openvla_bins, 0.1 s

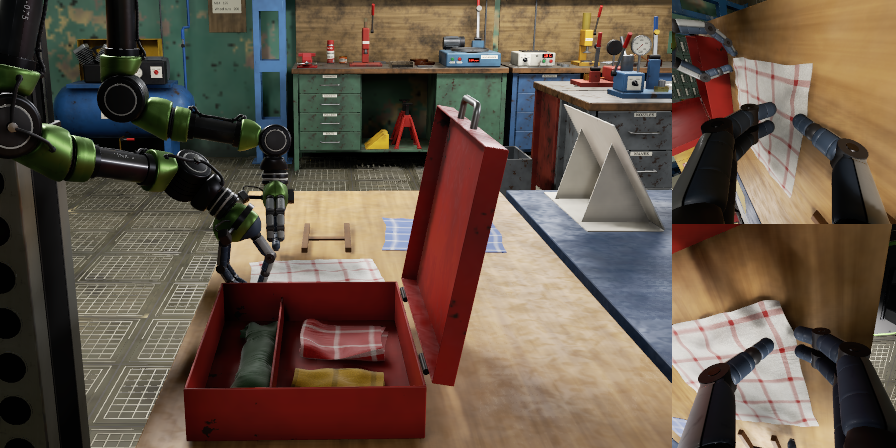R -162 110 1514, 21 95 25, -97 18 14, 22, tips 0 -20 145, 12 19 146, -12 19 146. L -132 34 1735, 5 82 -57, -4 57 82, 18, tips 0 18 145, 12 -17 147, -12 -17 147. Base. Camera 545, 0 -96 -27

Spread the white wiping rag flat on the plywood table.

128 128 128 128 128 128 45 128 128 128 128 128 128 128 128 128 128 128 128 128 128 128 37 128 128 128 128 128 128 128 128 128 128 128 128
